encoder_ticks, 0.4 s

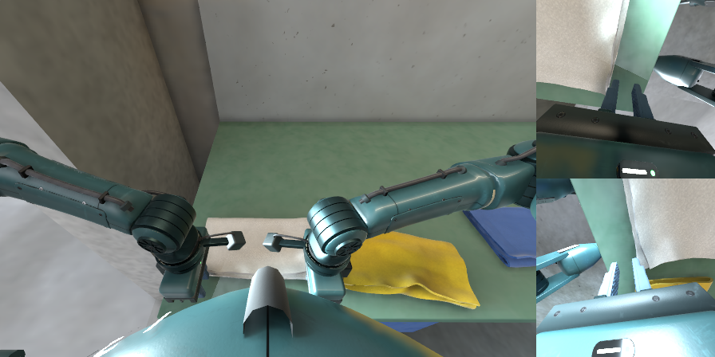R joints 81 33 -102 136 75 -83 14, 255 -90 842, -4 0 -100, 100 -1 -4, 24. L joints 97 40 -118 140 77 -70 10, 257 134 844, -4 0 -100, -100 1 4, 24. Torso joints 360. Base. Head 0 45. Camera 111 0 1290, 71 0 -71, 0 -100 0
2975,2426,882,3591,2897,1103,2213,24,3149,2504,707,3637,2926,1247,2159,24,360,0,0,2048,2047,2561

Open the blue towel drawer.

3001,2420,908,3624,2923,1078,2245,24,3181,2511,734,3670,2952,1226,2178,24,360,0,0,2048,2047,2560
